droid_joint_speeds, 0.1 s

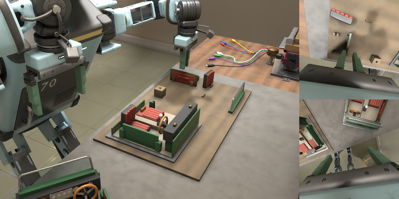R joints 153 45 -90 116 122 -101 74, 389 -188 238, 0 0 -100, 0 -100 0, 110. L joints 124 93 -80 130 -80 102 -132, 333 422 94, 0 -1 -100, 16 -99 1, 21. Torso joints 380. Base. Camera 925 -559 609, -52 68 -51, 78 62 2

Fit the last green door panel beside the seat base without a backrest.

[0.00, 0.00, 0.00, 0.00, 0.00, 0.00, 0.00, 0.00, 0.00, 0.02, 0.00, -0.01, 0.00, 0.00, -0.03, 0.81, 0.000, 0.000, 0.000, 0.00]
